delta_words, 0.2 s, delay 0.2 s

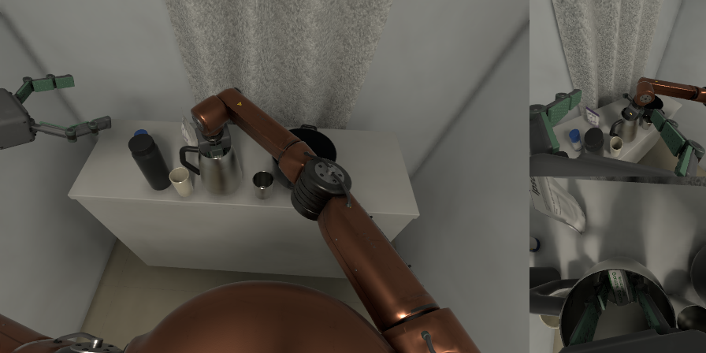R -162 748 606, -7 97 24, 95 -1 30, 37. L -372 386 476, 63 31 71, 70 16 -69, 138. Camera 847, 0 81 58, 100 0 0

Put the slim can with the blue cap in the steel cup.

R right 5 up 75 near 18 L left 30 down 55 away 41 tipnear 6 cw 3 tipleft 4 close 44
